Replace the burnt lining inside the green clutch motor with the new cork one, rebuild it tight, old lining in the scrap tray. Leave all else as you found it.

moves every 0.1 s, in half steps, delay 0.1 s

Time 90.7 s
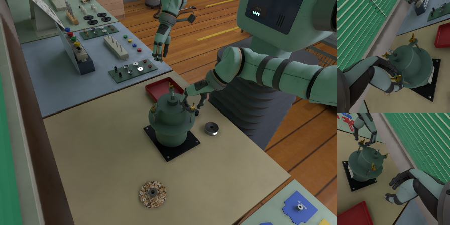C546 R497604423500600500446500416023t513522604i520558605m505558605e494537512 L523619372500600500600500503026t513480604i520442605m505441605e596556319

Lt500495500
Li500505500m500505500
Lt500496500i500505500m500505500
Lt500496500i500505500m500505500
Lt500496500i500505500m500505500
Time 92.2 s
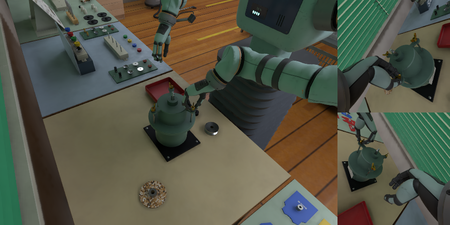C546 R497604423500600500446500416024t513521604i520558606m505558605e494537512 L523619372500600500600500509006t514471604i520453605m506452605e595557319

L502490501500488500500t500489496
L502488501t500488496m499506497
L502486499
L502484499t501488496i499506498
L502488501
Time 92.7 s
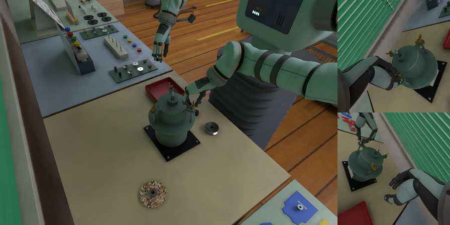C546 R497604424500600500446500416024t513521604i520558606m505558605e494537512 L523617372500600500599500517005t513471604i520453605m505452605e594556320

Lt501487496
L502496499m500507497
Lt501487495
hold
Lt501486495i498507497
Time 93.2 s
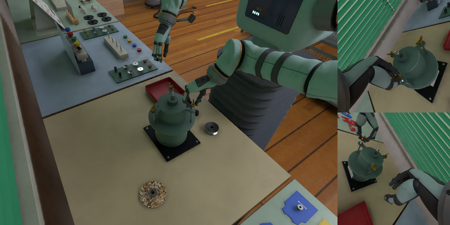C546 R497604424500600500446500416024t513521604i520558606m505558605e494537512 L523615372500600500599500517005t513470604i520453605m506452605e594555320

Lm499508496
hold
hold
R509502483t500499500m500501500 L510484499
R517510461 L520472498
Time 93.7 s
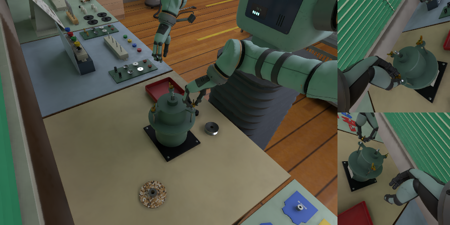C546 R497604423500600500446500416024t513521604i520558606m505558605e494537512 L523616372500600500599500517005t513470604i520453605m505452605e594555320

R524516441500498500500 L541486498500502500500
R528518429500496500500 L563510495500504500500
R530518426 L577536493500506500500e551516482
R530518432500498500500 L582556494499506498500
R522512449 L577566498499506498500
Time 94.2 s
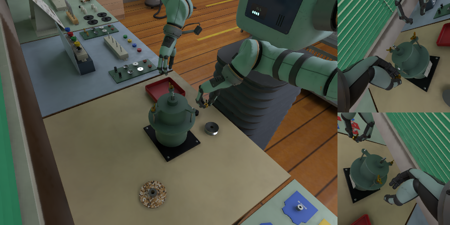C546 R502610408500600500448501415026t513520604i520558606m505559605e489543494 L536617370499600500599501514005t513470604i520453605m505452605e603554316

R513506469498498501500 L568572498500506500500
R509502487 L563580500500506500500
L556584500500506500500
L548588500500506500500e540548507
L542592500500506500500e529548512
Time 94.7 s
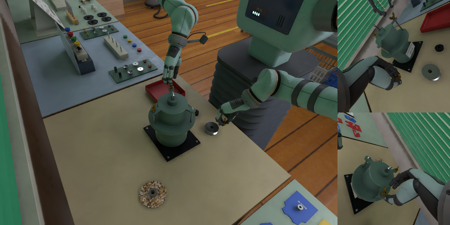C546 R506612399500600500449500414026t513520604i520558606m505559605e488546485 L554638369500600500600500509005t513470604i520453605m505452605e619568315

L531592499500506500500e521550514
L520590498e512550517
L511570501500502500500
L504550501500502500500
R501498502 L501532502
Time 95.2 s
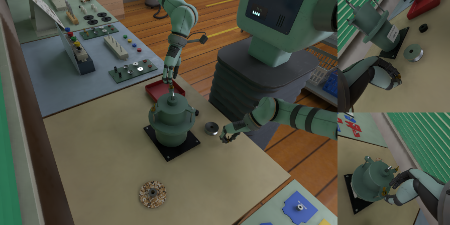C546 R506612399500600500449500414026t513520604i520558606m505559605e488546485 L561663369500600500600500504005t513470604i520453605m505452605e624581319

L501518502t500489496i499505498m500506497
L500506500t500496499i500502499m500502499
Lt500501500i500499500m500499500
L501498502t500501500i500499500m500499500
Lt500502500i500498500m500498500
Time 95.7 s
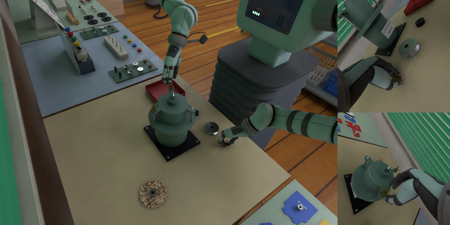C546 R506612399500600500449500414026t513520604i520558606m505559605e488546485 L561668369500600500600500504007t513471604i520452605m505451605e624585320

Lt500502500i500498500m500498500
Lt500506500i500493500m500493500
Lt500510500i500489500m500490500
Lt500511500m500492500
Lt500509500i500495500m500496500
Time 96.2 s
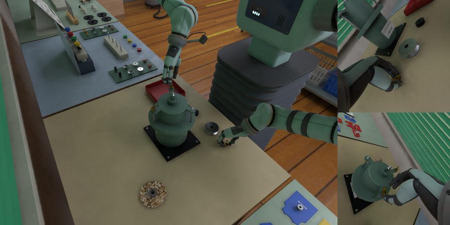C546 R506612399500600500449500414026t513520604i520558606m505559605e488546485 L561668369500600500600500504018t513476604i520446605m505445605e624585320

Lt500506500i500499500
Lt500502500
L501496502t500496500m500501500
Lt500488499i500504500m500504499
L502492501t501482497i499507499m500507498
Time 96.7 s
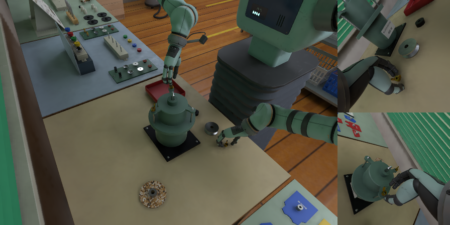C546 R506612399500600500449500414026t513520604i520558606m505559605e488546485 L561668369500600500600500504029t513483604i520441605m505441605e624585320

L502482501t501484496i499507498m500507498
L500470500t500505501i500497500m500497501
L500464500
L501466502t499511503
L501480502
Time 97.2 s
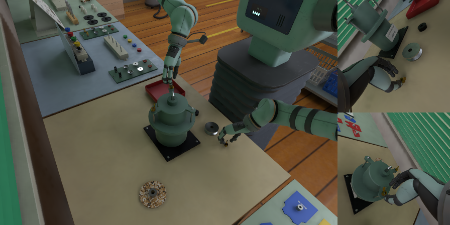C546 R506612399500600500449500414026t513520604i520558606m505559605e488546485 L561662369500600500600500504022t513477604i520442605m505443605e625582319

L501492502
hold
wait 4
R501496504 L499498504
hold
L501496502
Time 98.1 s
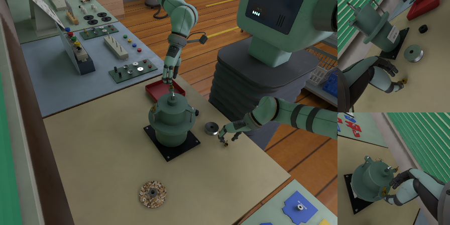C546 R506612399500600500449500414026t513520604i520558606m505559605e488546485 L561660369500600500600500504026t513480605i520441605m505442605e625581318

hold
hold
R502500501500506500500
R502502501500512500500
R501506502501520502500
R501510502501524502500
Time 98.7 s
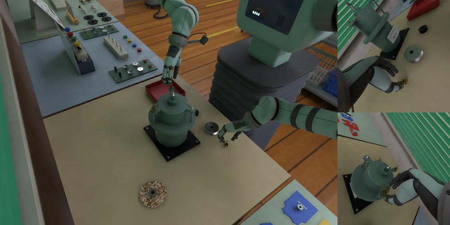C546 R506612399501600500445500416026t513520604i520558606m505559605e488546484 L561660369500600500600500504026t513480605i520441605m505442605e625581318

R502516501500520500500
R502524501500514500500e501514483
R501522502500508500500
R501516502
R502508501
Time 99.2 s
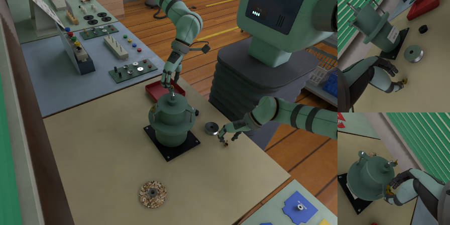C546 R506618399500600500432501426026t513520604i520558606m505559605e489550480 L561660369500600500600500504026t513480605i520441605m505442605e625581318

hold
hold
Rt500502500i500497500m500498500
R501498502t500505500i500494500m500495500
hold
Rt500504500i500494500m500495500
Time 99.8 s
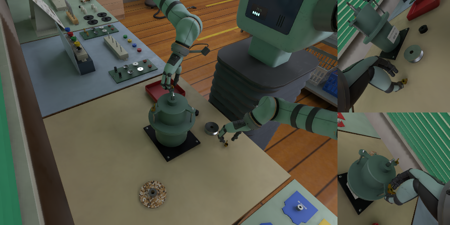C546 R506619399500600500432501426020t513523604i520554606m505556605e489551479 L561660369500600500600500504026t513480605i520441605m505442605e625581318

Rt500503500i500494500m500495500
Rt500503500i500494500m500495500
Rt500504500m500495500
Rt500504500i500499499m500495500
Rt500504500i500500499m500500499
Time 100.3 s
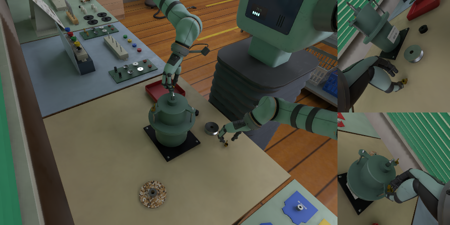C546 R506619399500600500432501426009t513528604i520549606m505549606e489551479 L561660369500600500600500504026t513480605i520441605m505442605e625581318

Rt500503499i499495499m500498499
Rt501508497i499491498m500496498
Rt501510496i498490497m500494497
Rt501510496m499494497
R501496504500492500500t501511496m499494497
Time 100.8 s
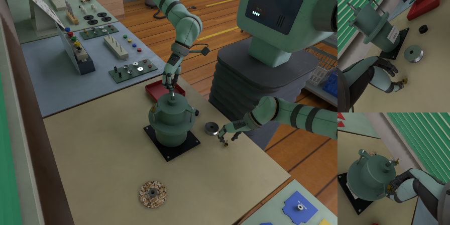C546 R506619399500600500432501426006t513529604i520547606m506549605e489551479 L561660369500600500600500504026t513480605i520441605m505442605e625581318

R501494504498484501500t502512496
R503492503498482501500t502514495i498490496m500494497
R501490504500484500500
R501488502500490500500m500493497
R501488502
